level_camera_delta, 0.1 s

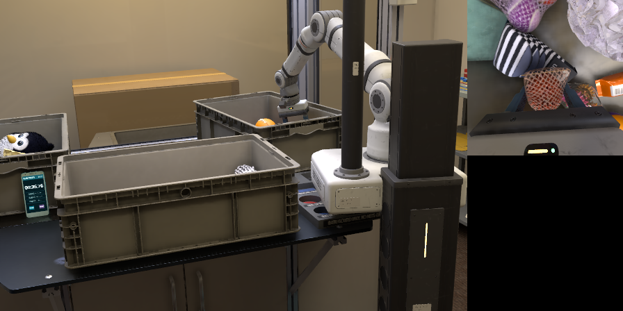R 231 537 2119, 20 98 6, -91 17 37, 68. Base. Camera 626, -1 28 96, 100 5 0

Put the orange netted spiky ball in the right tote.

R501505500500500500490 B500500500
